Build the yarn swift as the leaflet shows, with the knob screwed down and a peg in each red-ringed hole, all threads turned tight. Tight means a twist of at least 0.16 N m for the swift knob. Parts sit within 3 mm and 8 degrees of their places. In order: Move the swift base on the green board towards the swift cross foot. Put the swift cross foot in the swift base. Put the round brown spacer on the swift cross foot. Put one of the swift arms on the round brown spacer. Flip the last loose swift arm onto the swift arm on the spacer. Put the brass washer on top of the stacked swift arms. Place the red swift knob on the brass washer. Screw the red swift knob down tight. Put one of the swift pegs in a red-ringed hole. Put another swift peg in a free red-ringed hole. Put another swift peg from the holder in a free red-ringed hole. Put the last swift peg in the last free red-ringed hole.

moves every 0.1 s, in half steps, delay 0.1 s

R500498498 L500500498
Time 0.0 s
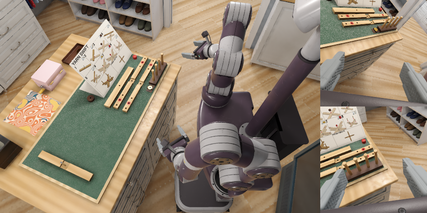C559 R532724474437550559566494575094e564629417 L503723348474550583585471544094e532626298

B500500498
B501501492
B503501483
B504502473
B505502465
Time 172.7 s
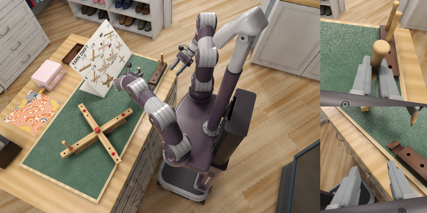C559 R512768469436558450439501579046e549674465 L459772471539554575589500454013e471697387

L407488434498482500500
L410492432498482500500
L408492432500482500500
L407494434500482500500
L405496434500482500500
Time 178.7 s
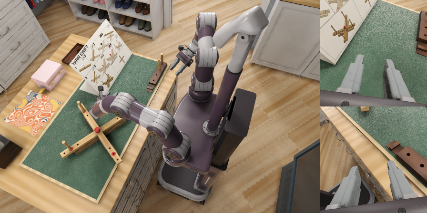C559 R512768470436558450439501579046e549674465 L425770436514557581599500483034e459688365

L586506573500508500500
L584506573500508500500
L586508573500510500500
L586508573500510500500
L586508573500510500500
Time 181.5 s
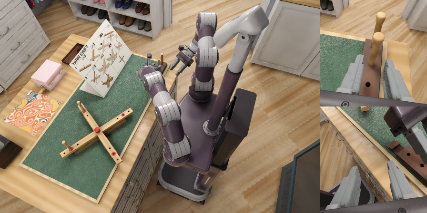C559 R512768469436558450439501580046e549674465 L487780493532559574592500461034e487701400

L518526534
L515522528
L508512515
hold
hold
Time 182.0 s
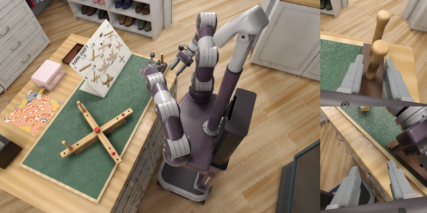C559 R512768470436558450439501580046e549674465 L491786502532559574592500461034e489710406

hold
hold
L502498498500500500466
hold
hold
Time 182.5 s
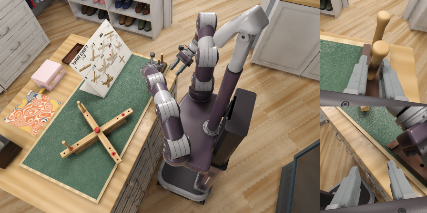C559 R512768470436558450439501580046e549674465 L491786502532559574592500461014e489710406

hold
L500496498
L500488498
L500478498
L500464496
L500454496
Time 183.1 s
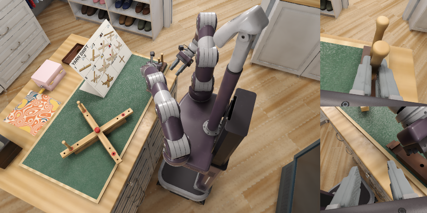C559 R512768470436558450439501580046e549674465 L491783502531559574592500461013e489708406

L502460496
L502470498
L500484498
L500492498
hold
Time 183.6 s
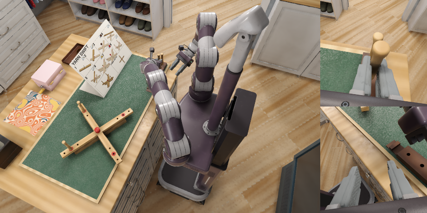C559 R512768470436558450439501580046e549674465 L491776502532559574592500461013e489702404

hold
L494496481500498500500
L487496460500494500500
L476492433500492500500
L469490411500488500500
L466488401500486500500
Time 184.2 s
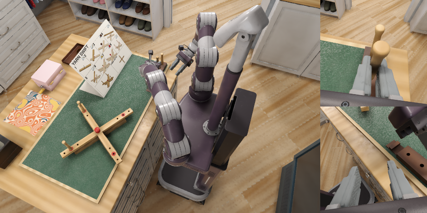C559 R512768470436558450439501579046e549674465 L488775495529559576593500464013e489698399

L463490395498486500500
L461490392498486500500
L461490392498484500500
L461490392498484500500
L461492394498484500500
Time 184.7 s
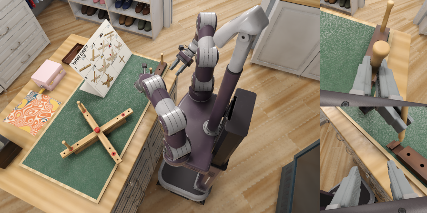C559 R512768470436558450439501579046e549674465 L478772468518558579597500478013e488686382

Re500500498 L461492394500484500500e495468441
L461492394500486500500
L461494392498486498500
L461496392498484498500
L461496394498484500500
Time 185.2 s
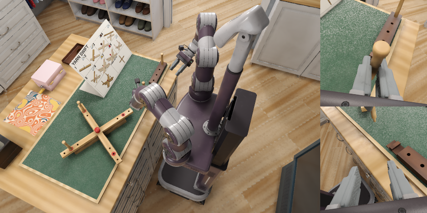C559 R512768469436558450439501579046e549674465 L468770441507558581600500491013e487678365

Re500500498 L459498392500484500500e494480449
L459498392500484500500
L459500394498484500500
L461502394498484500500
L459502392498484500500
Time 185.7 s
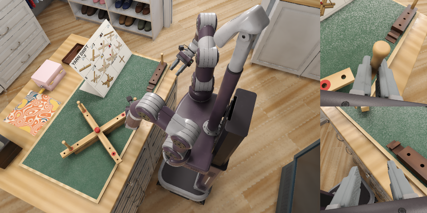C559 R512768469436558450439501579046e549674465 L457769414495558581600500506013e486674351

L461502394498484500500
L459502392498484500500
L459504394500484500500
L459504392500484500500
L459506392498484500500
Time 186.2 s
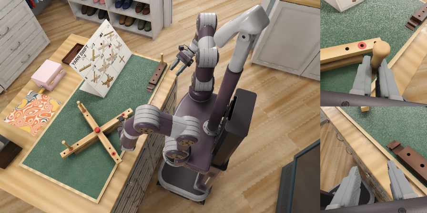C559 R512768469436558450439501579046e549674465 L447770386484558580598499520013e483673338

L457504392498484500500
L458504396498484500500
L464504403498484500500
L471504422498488500500
L480502447498492500500
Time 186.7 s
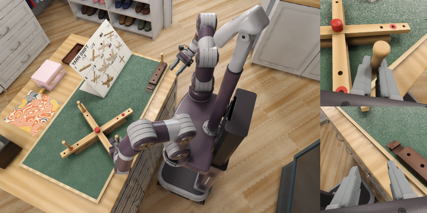C559 R512768469436558450439501579046e549674465 L436771360473558577594499533013e479675325

L489502472
L495500489500498500500
hold
hold
hold
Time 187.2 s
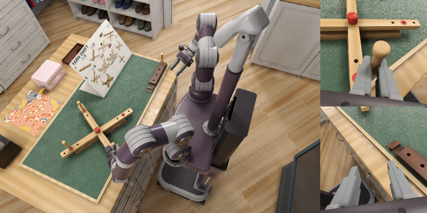C559 R512768469436558450439501580046e549674465 L434771352470558576593499537013e478676321

hold
L502500500
hold
hold
L500498500
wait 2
L487500494
L473500489498500500500
L471502488498498500500
L477504491
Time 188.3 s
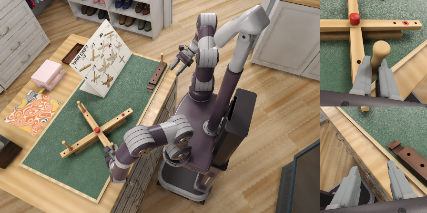C559 R512768469436558450439501580046e549674465 L431771352471558576593499537013e477676321

L487508494
L497510496
L500512498
L502512498
L502514500
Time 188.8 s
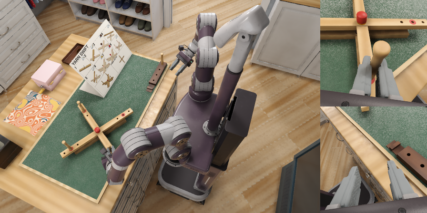C559 R512768469436558450439501580046e549674465 L428774350470559575593500538013e474678319

L500514500
L500512500
L500510498
hold
L502502500
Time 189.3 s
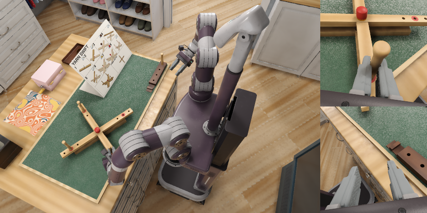C559 R512768469436558450439501580046e549674465 L428777350470559575593500538013e472681319

L502500500
hold
L500498500500500500521
hold
hold
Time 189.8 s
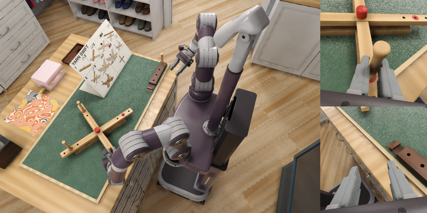C559 R512768469436558450439501580046e549674465 L428777350470559575593500538033e472681319

hold
L502498496
L506490485
L512476471
L520456452
L523440442500502500500
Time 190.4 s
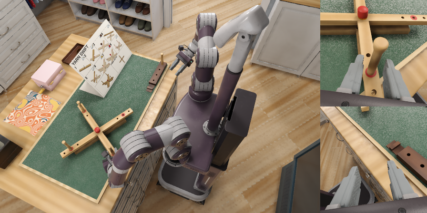C559 R512768469436558450439501579046e549674465 L429774346469559575593500538034e474679317

L517418458500506500500
L510402487500510500500
L512410530500512500500
L520430563500514500500
L529458588500516498500
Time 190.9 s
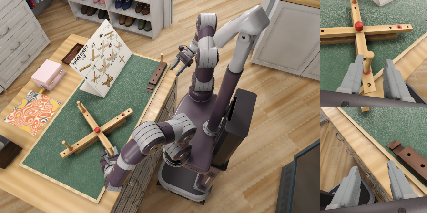C559 R512768469436558450439501580046e549674465 L433753343474559576595501532034e486668321

L536482599500516498500
L539496606502516500500
L539504606502514500500
L540508604502514500500
L542510604502514500500
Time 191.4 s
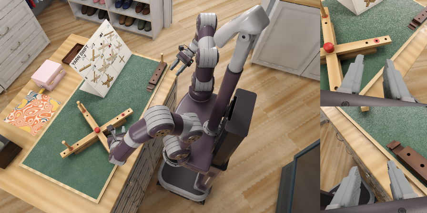C559 R512768469436558450439501580046e549674465 L443751370484560579598500520034e494663332

L542512604502512500500
L542514604502512500500
L540516602502512500500
L540518602502512500500
L540518602502512500500
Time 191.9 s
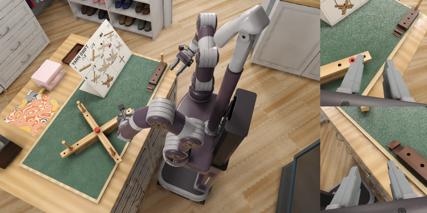C559 R512768469436558450439501580046e549674465 L453755397493560580600500509034e496664340

L540518602502512500500
L542520602502512500500
L540520600502512500500
L540520600502512500500
L540520600502512500500
